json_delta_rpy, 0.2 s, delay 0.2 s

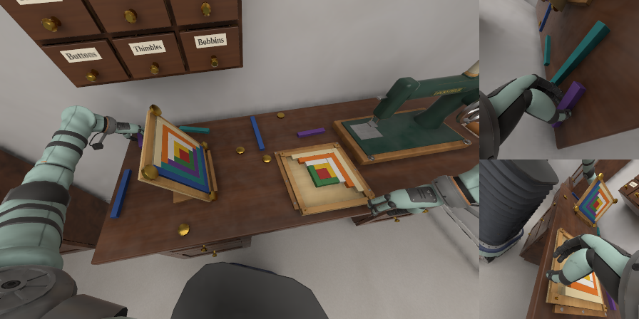R 399 -303 77, 0 0 -100, 0 100 0, 26, tips 13 20 104, 20 59 105, 6 59 105. L 583 561 16, 24 17 -96, -59 81 0, 16, tips 13 -24 104, 20 -52 105, 5 -52 105. Base. Head 11 41. Camera 201 23 514, 56 14 -82, 19 -98 -4

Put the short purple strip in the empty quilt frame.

{"left": {"position": {"x": -9.5, "y": -1.8, "z": 30.7}, "rotation": {"roll": 0.0, "pitch": -0.2, "yaw": -0.1}, "grip": 0.01, "thumb": {"thumb_x": 0.2, "thumb_y": -1.6, "thumb_z": -0.3}, "index": {"index_x": 0.3, "index_y": 1.0, "index_z": 0.3}, "middle": {"middle_x": -0.4, "middle_y": 1.1, "middle_z": 0.1}}}
